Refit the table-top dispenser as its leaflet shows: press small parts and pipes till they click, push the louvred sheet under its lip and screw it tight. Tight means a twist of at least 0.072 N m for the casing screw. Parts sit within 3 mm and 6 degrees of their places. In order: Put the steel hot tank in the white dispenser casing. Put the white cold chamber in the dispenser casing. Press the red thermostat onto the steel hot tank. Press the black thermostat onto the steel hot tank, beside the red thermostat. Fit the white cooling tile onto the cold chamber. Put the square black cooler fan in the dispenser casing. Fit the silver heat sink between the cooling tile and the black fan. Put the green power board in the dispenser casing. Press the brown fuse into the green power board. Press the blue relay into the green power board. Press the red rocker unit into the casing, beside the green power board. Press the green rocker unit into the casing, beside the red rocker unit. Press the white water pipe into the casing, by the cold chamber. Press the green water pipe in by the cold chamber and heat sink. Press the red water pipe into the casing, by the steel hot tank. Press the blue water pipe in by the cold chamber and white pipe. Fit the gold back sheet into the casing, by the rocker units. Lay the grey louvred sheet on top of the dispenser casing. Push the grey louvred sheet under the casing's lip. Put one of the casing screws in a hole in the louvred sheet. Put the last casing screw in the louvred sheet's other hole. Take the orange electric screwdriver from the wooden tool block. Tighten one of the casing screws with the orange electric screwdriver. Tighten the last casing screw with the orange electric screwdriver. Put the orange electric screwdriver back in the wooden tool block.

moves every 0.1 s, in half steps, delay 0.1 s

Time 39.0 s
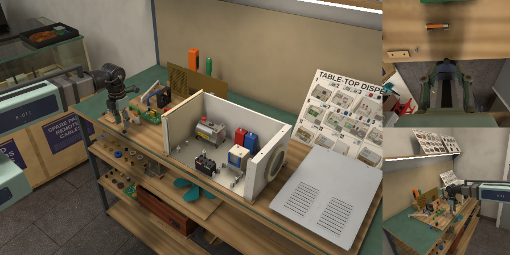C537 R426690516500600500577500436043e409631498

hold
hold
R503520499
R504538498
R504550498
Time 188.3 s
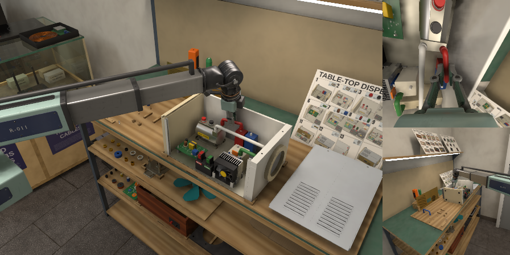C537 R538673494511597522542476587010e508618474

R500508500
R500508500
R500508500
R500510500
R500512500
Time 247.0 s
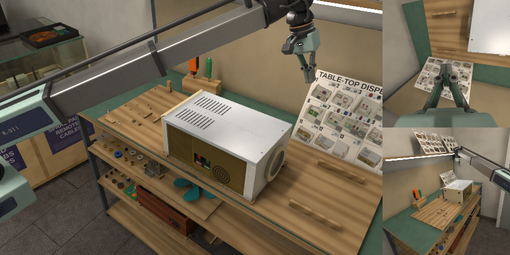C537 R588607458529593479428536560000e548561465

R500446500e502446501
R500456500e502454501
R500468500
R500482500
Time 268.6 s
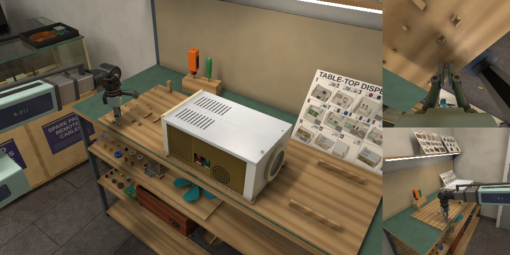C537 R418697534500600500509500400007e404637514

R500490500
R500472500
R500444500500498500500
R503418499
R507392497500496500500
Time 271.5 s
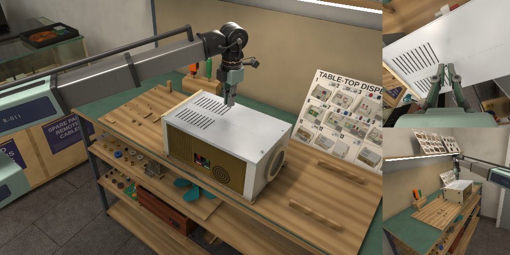C537 R538642477499600500551501414007e515589469

R653494427499490497500
R646502430499490497500
R637510434499492497500
R617522443500492500500
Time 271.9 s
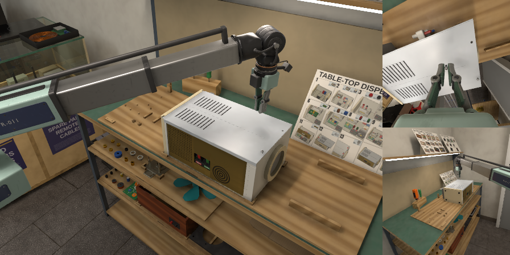C537 R562641465500600500556500417007e538588460

R593534456500494500500
R564542469
R537540482
R517530492
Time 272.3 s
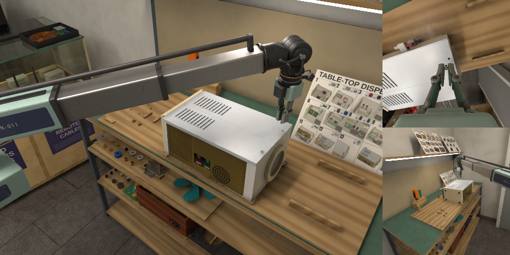C537 R575647459500600500558500418007e551593454

hold
R501508498
hold
hold
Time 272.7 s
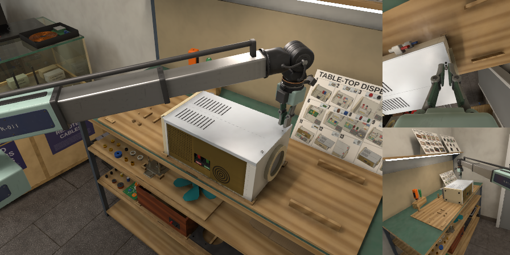C537 R576650458500600500558500418007e551596454

hold
R499502502
R499504502
R499508502
R499510502
R500512500
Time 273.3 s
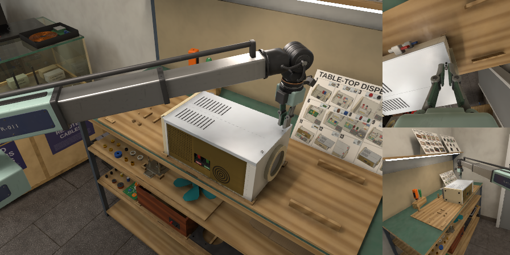C537 R575651459500600500558500418007e551596454

R500512500
R500512500
R500512500
R500512500
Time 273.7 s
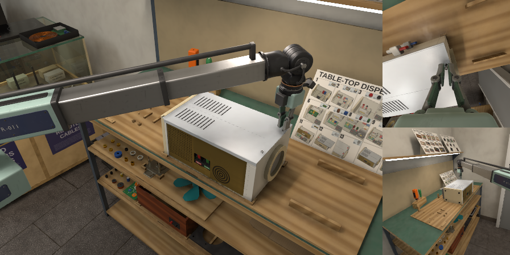C537 R575652459500600500558500418007e551598454

R500512500
R500512500
R500510500
R500508500
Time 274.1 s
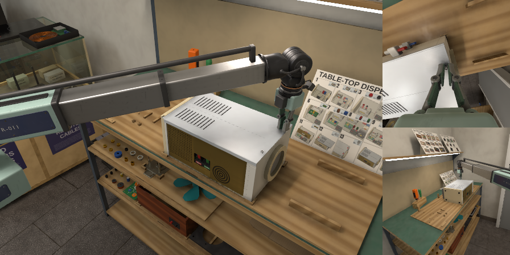C537 R575654459500600500558500418007e551600454

R500506500
R500500500
hold
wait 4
R499500502500500500510
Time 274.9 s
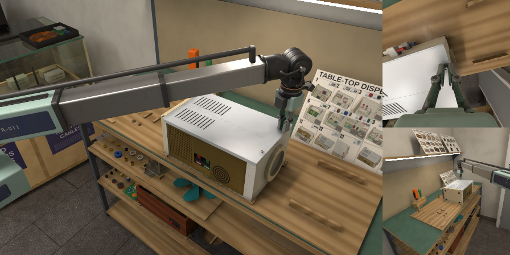C537 R575655459500600500558500418007e551600454

R499500502500500500507
hold
hold
hold
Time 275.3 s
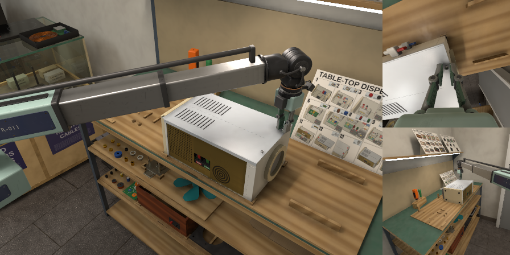C537 R575655459500600500558500418015e551600454

hold
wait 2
R499482502
R495464509500498500500
R480452532501498498500
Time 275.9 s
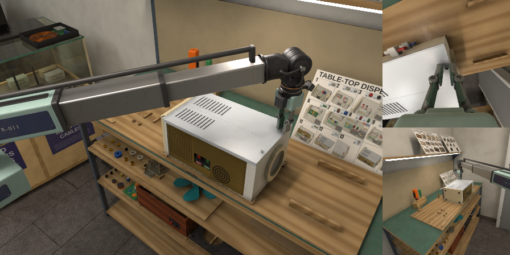C537 R575654459500600500558500418015e551600454

R463452560501496498500
R444464592502494497500
R430474614502492497500
R421486630503492495500
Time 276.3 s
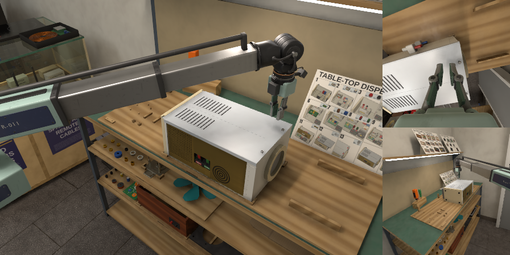C537 R568646471502600501560500420015e543593465

R417492639505490496500
R415498643506490494500
R415502643506488494500
R413504642506488494500
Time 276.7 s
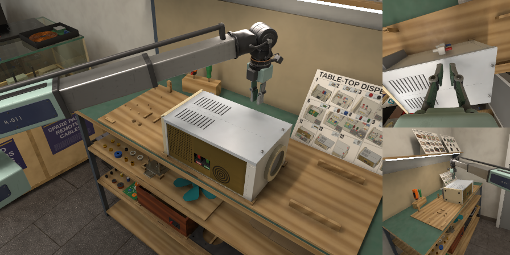C537 R556645491504600503564500423015e532592479

R412504643506488494540
R412504643506486494540
R412502643507486493540
R412502643509486494540
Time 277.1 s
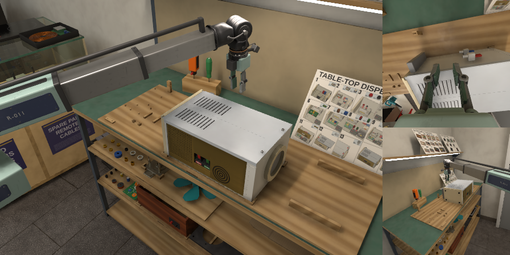C537 R542646514507600506570500428042e517593498

R412504643509486494500
R414506644508486495500
R414506644508486495500
R416508645508486495500
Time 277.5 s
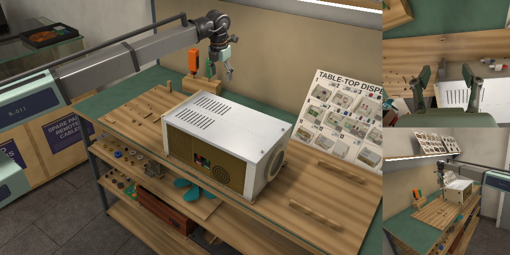C537 R526647540510599512575500434070e499594520

R416510645508486495500
R417516646508486495500
R420520646508488495500
R422524647508488495500
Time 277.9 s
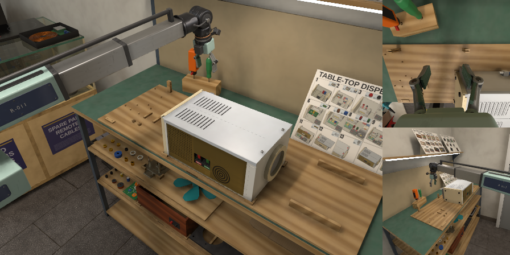C537 R513649564512598516580500440070e487596539

R424528643508490495500
R430530638505490496500
R438530624505492496500
R449526607504494498500
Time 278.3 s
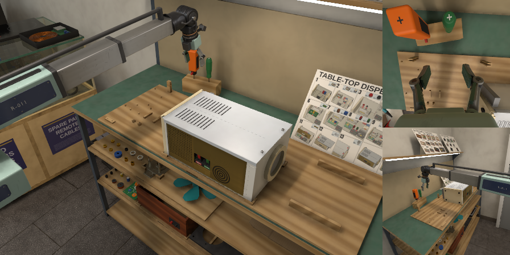C537 R501653587514597520583500445070e476601558

R458524587503496499500
R470518564503496499500
R479514546
R489508526
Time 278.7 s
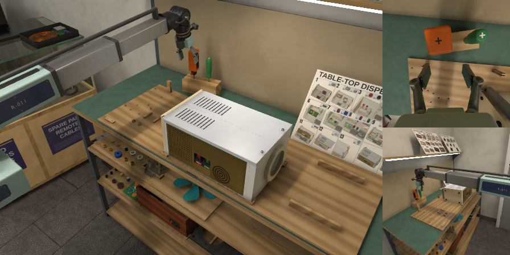C537 R495657599514597521585500447070e471604568

hold
hold
R500500500
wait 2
R511508513500494500500
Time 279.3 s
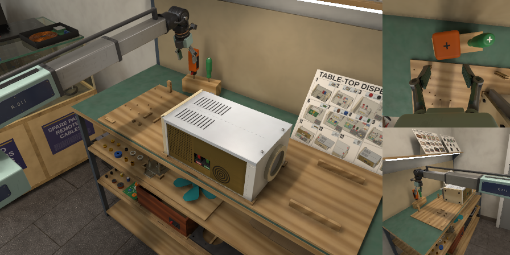C537 R495657600514597522585500447070e470604569

R520516529502486501500
R531526545502484501500
R538530553502486501500
R532528550
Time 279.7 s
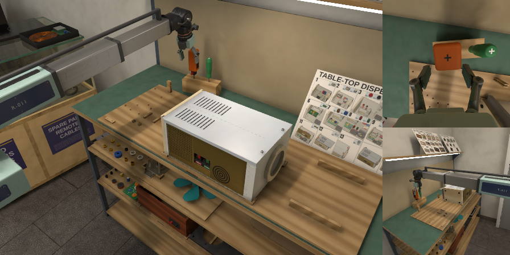C537 R499660606512597523588501453070e475607574

R526524542
R517516527501498498500
hold
hold
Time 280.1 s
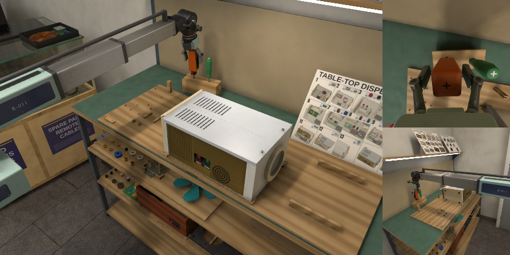C537 R502664611511596524589501455070e479610579

R500500500500500500500
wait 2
R500500500500500500460
R500500500500500500460
R500500500500500500460
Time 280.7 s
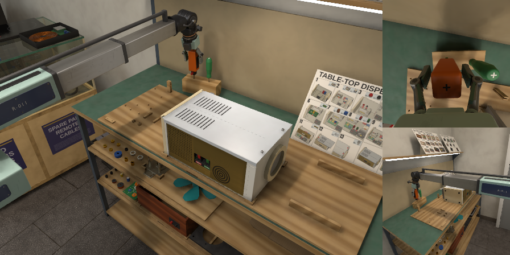C537 R502664612512596524589500455050e479610579

R500500500500500500460
R500500500500500500490
R500500500500500500490
R500490500500500500490
R500470500
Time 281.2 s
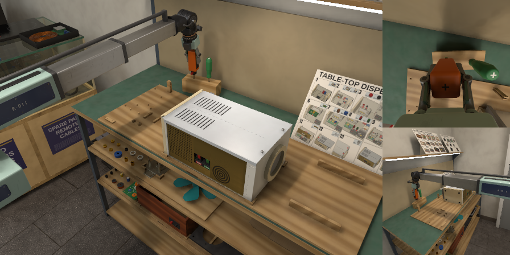C537 R502664612512596524589500455041e479610579

R500448500
R500428500
R500420500
R502416501
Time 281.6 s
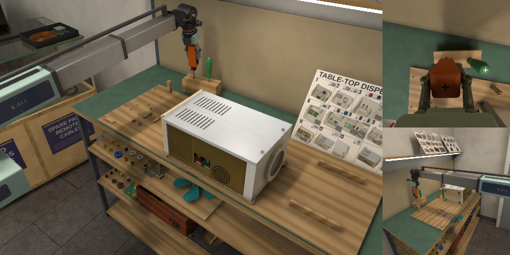C537 R502654612512596524589500455041e479602579

R493418493
R482422480
R459434452
R433450422
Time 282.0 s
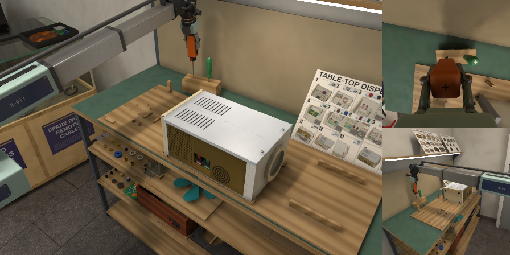C537 R500642609512596524589500455041e477590577

R415466394
R402478377
R408478364
R424466355
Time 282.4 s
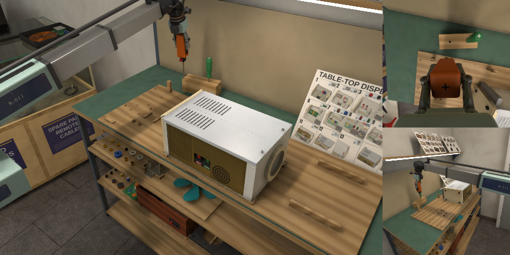C537 R486637591512596524589500455041e463587559

R456446353
R493426358
R529408368
R560400379
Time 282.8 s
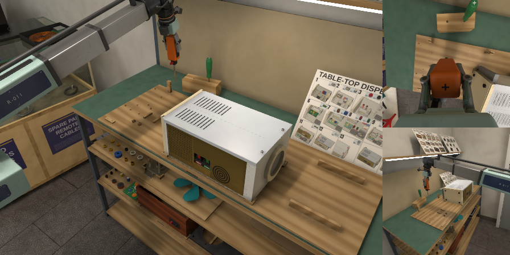C537 R481627568512596524589500455041e458579537

R581400388
R594410389
R602424384
R606436380
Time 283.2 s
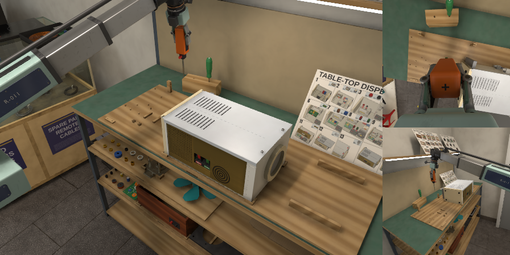C537 R495612549511596524589501455041e470565521

R611450376
R612464374498500499500
R613476372
R613486372
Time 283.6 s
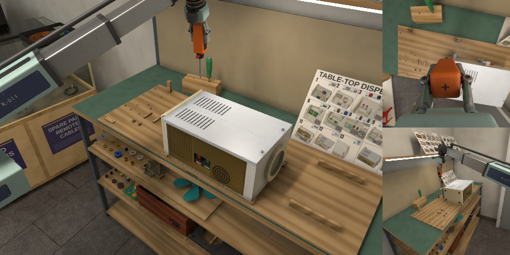C537 R511606532512596524589500455041e482560508

R614492371
R614496371
R614498371
R614498371
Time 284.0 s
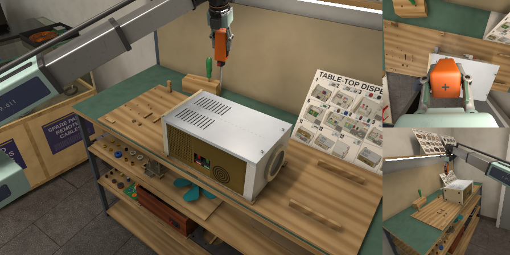C537 R532605508512596524589500455041e503558486

R614498371
R614498371
R613498372
R613500372
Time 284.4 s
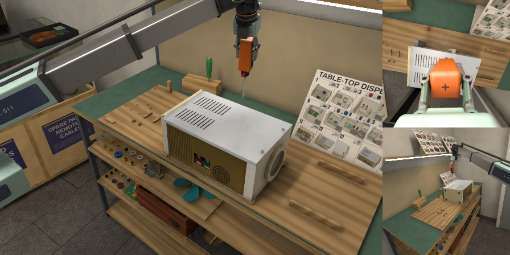C537 R551605488512596524589500455041e521558468

R609502375
R603506382
R591510397
R576512415
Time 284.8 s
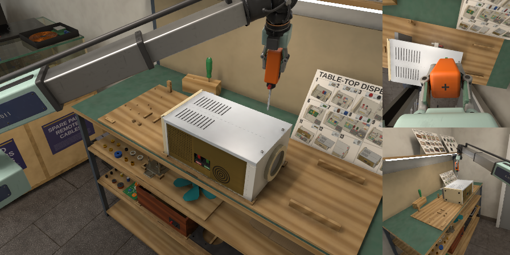C537 R568606468512596524589500455041e537559451

R557516437
R538520457
R519518477
R507512488
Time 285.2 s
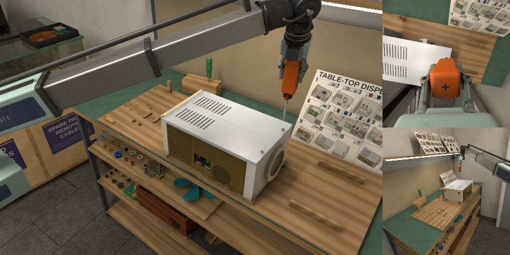C537 R575609460512596524589500455041e544560444

hold
hold
hold
R500506500
R499516502499500502500
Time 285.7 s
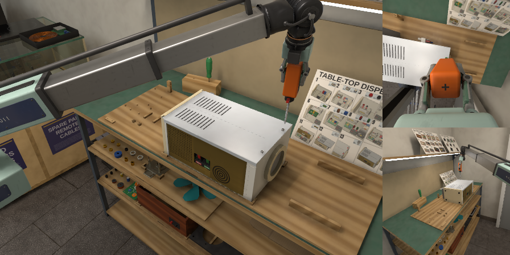C537 R576610459512596523589500455041e545562443

R499522502
R499522502
R500518500
R498516499
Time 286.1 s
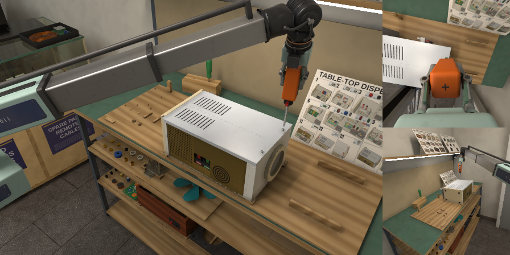C537 R576614459511597523589500455041e545566443

R500514500
R500512500
hold
hold
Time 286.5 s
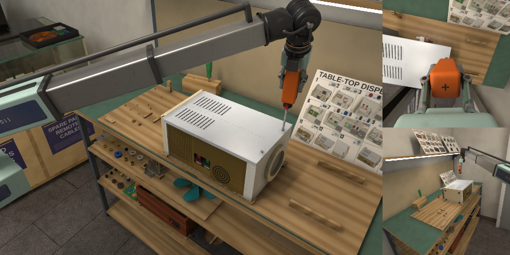C537 R576616459511597523589501455041e546567443

R500504500
R500506500
R500510500
R502512501501500498500
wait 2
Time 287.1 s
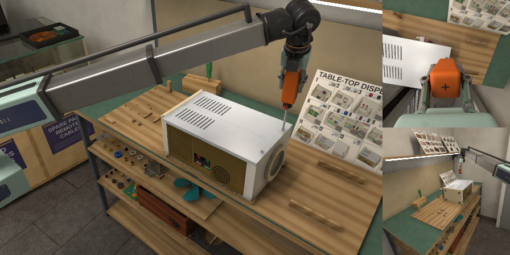C537 R575616459511597523589500455041e545568443

hold
R502512501
R502514501
hold
